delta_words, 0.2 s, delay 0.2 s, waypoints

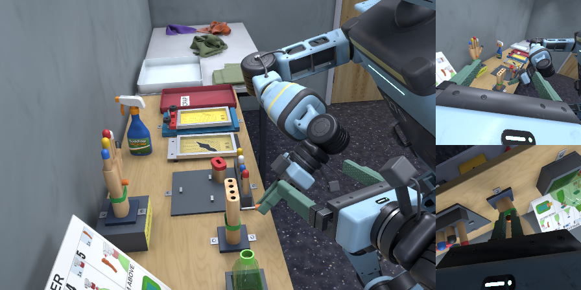R 74 552 654, -67 70 -24, 8 -26 -96, 11. L 130 331 446, -47 8 88, 88 6 46, 110. Base. Camera 636, -2 51 86, 100 5 0

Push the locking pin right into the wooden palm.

R left 14 up 1 near 3 tipaway 0 close 11 L right 0 B500500500
